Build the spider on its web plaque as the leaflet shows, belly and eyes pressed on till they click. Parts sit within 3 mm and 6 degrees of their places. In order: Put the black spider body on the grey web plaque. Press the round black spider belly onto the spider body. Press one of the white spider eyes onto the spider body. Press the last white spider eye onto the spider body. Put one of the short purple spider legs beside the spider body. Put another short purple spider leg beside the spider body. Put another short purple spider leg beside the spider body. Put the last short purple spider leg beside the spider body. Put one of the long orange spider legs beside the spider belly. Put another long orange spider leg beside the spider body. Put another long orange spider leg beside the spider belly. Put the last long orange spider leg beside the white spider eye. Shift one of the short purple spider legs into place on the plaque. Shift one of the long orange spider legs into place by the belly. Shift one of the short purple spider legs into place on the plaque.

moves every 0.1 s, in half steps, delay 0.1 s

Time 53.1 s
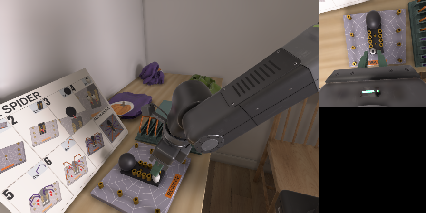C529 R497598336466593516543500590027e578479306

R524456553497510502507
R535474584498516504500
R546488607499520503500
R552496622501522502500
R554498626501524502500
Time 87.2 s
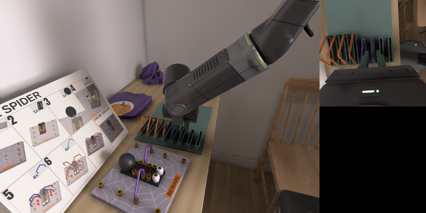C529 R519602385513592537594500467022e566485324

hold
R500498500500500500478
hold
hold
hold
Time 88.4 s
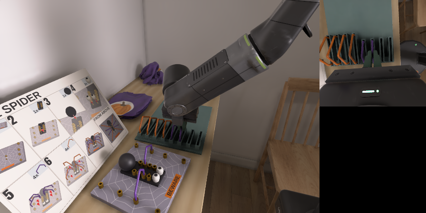C529 R519601385513592537594500467005e566485323

R502452499
R502432499
R500418496500496500500
R494420490495484503500
R485434481491472508500
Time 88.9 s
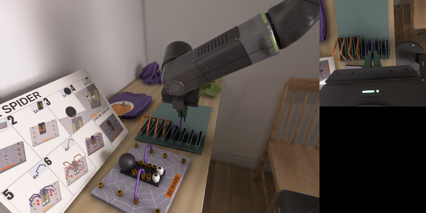C529 R518585384511592536595500469005e574482320

R472456472487454514500
R464478461487438517500
R460492454491426517500
R456498452497420511500
R455500450503418505500
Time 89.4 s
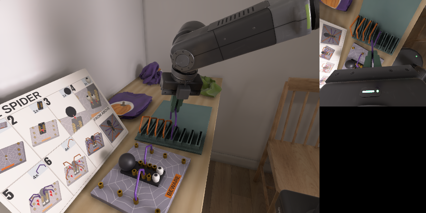C529 R508577373480595524595512529005e587477314

R457500449508418498500
R457500446512416493500
R457500446516416491500
R458500448517416493500
R460500447517416493500
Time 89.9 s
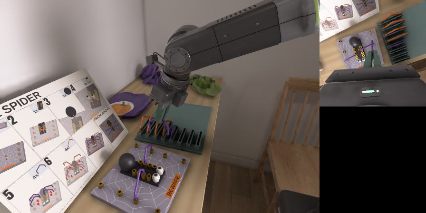C529 R497577361471594516553502585005e586477312

R461498449517416493500
R460498447517416493500
R460498447510416494500
R465498447502418496500
R467500447494420497500
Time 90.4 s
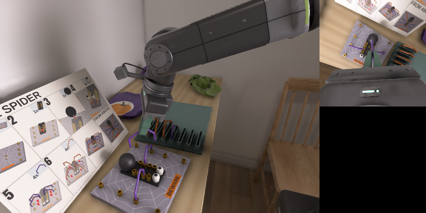C529 R485577345469595501470489595005e579479311

R468504449486422499500
R472516456482434501500
R479532464481448504500
R490554475486466504500
R496566489492482502500
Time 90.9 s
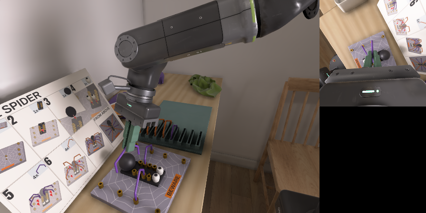C529 R478583334475593473426499567005e569483314

R500562496
R502548499
R504528500
R502514499
R502504499
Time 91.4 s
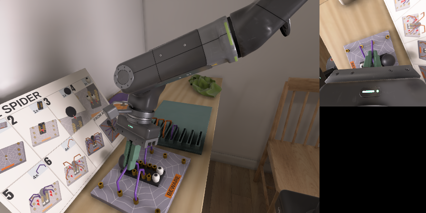C529 R478596333476592470423500564005e560487317

hold
hold
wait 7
R501500502
R501502502
R503506501
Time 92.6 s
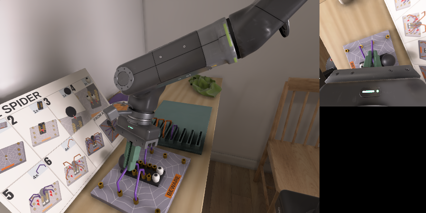C529 R478596334476592470423500564005e560487317

R503508501
R503508501
R502510499
R502510499
R502510499
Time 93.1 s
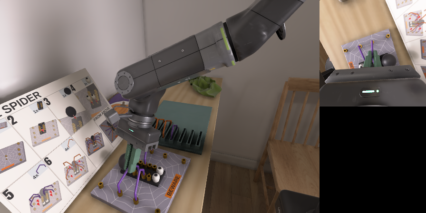C529 R478599334476592470423500564005e559488318

R502508499
R502506499
hold
R502504499
hold
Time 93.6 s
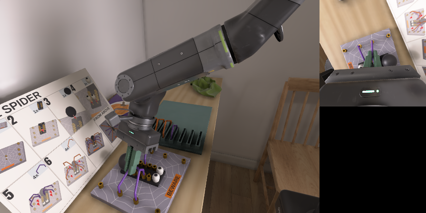C529 R478600334475592470423500564005e558488318

hold
R502498499
hold
hold
hold
R502500499500500500510
R502500499500500500508
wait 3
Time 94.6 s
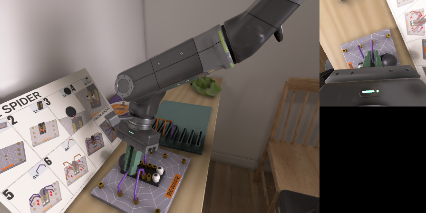C529 R478600334476592470423501564014e558488318

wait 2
R502496499
R502492499
R502484499
R503474501501500502500
R503462501
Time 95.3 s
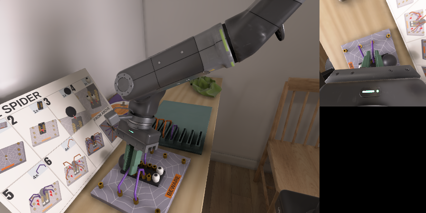C529 R478599334476592470423500564013e559488318

R504456507505500501500
R512458525519498505500
R524468546532498507509
R539482572544496509500
R551494593549490509500
